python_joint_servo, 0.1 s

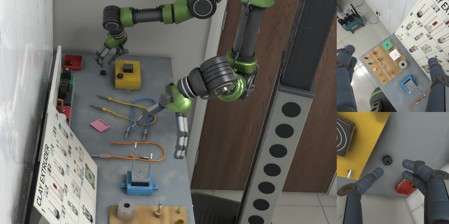R joints -11 24 54 -26 -91 -36, 613 -168 68, 30 6 -95, 55 80 22, 33, tips 0 -26 145, 12 25 146, -12 24 147. L joints 80 -6 136 48 -102 86, 249 584 364, 23 51 -83, 91 -42 0, 126, tips 0 75 145, 12 -74 147, -12 -74 147. Torso joints 844. Base. Camera 91 1661 1281, 10 -79 -60, -97 -21 12
right.servo_j([-0.189, 0.414, 0.938, -0.457, -1.586, -0.630])
right.gripper.move(0.033)
right.move_thumb(0.000, -0.026, 0.145)
right.move_index(0.012, 0.025, 0.146)
right.move_middle(-0.012, 0.024, 0.147)
left.servo_j([1.394, -0.111, 2.377, 0.846, -1.788, 1.495])
left.gripper.move(0.126)
left.move_thumb(0.000, 0.075, 0.145)
left.move_index(0.012, -0.074, 0.147)
left.move_middle(-0.012, -0.074, 0.147)
torso.move(0.844)
base.move(0.000, 0.000, 0.000)

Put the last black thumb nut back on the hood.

right.servo_j([-0.216, 0.380, 0.925, -0.711, -1.309, -1.070])
